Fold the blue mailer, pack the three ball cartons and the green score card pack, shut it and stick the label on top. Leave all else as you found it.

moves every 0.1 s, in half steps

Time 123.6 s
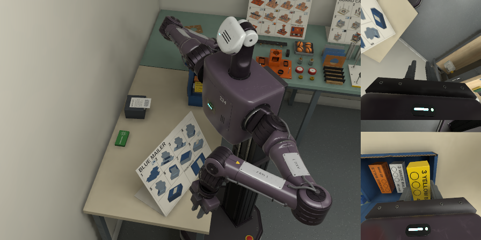C549 R532863626489599500490499400041e485748608 L513801400479597488551500414024e589727371

R502500518
R504498502
hold
hold
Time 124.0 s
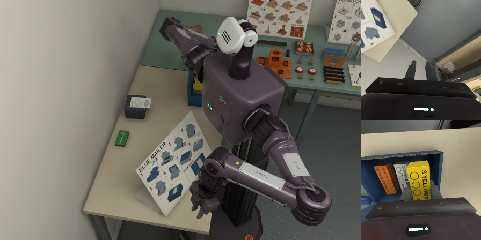C549 R532863628489599501488500401041e485749608 L513801399479597488551501414024e589727371

hold
hold
R502500498
R500502496
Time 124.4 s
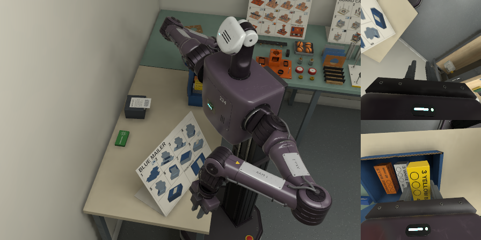C549 R532863628489599501488500401041e485749608 L513801400479597488551500414024e589727371

hold
hold
hold
R492516502
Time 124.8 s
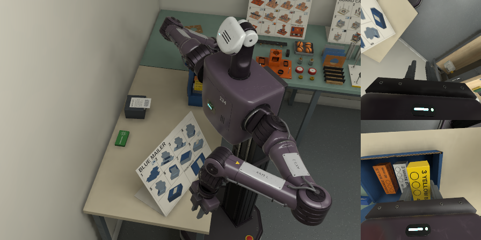C549 R531864628490599501488500401041e485749608 L513801400479597488551501414024e589727371

R480538502500502500500
R480560500
R488574500
R494572500
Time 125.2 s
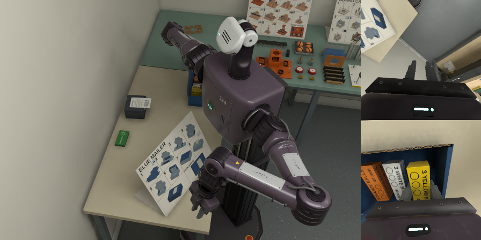C549 R527878628489599501487500401041e486755607 L512801400479597488551501414024e589727371

R500558500
R502540500
R502522500500500500513
R502508500
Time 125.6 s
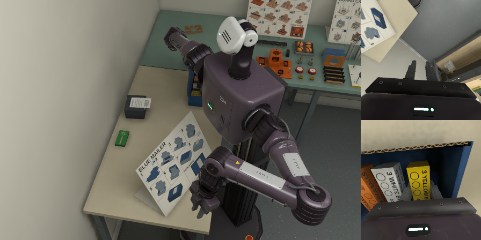C549 R527886628489599501487499401041e489761606 L513801400479597488551501414024e589727371

R502502498
R502500500
hold
hold
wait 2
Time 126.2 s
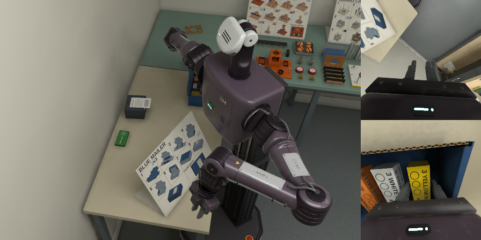C549 R527886628490599501487500401054e489762606 L513801400479597488551500414024e589727371

R502468500
R502434500
R502408500
R504398496500498500527
